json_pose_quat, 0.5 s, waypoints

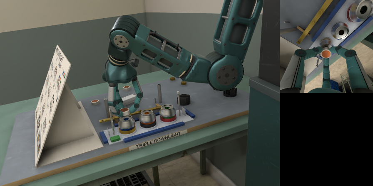R 203 343 916, 0 1 -100, -94 -34 0, 27, tips 0 -22 152, 18 10 152, -21 12 152. Base. Camera -470 389 1219, 92 -13 -36, -19 -98 -11
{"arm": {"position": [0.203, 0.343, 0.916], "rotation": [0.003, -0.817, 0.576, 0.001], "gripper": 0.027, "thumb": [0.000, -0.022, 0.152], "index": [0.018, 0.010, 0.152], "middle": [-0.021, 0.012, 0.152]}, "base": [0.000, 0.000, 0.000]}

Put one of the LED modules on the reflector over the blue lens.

{"arm": {"position": [0.204, 0.341, 0.901], "rotation": [0.002, -0.820, 0.573, -0.001], "gripper": 0.012, "thumb": [0.000, -0.014, 0.149], "index": [0.008, 0.005, 0.148], "middle": [-0.013, 0.006, 0.148]}}
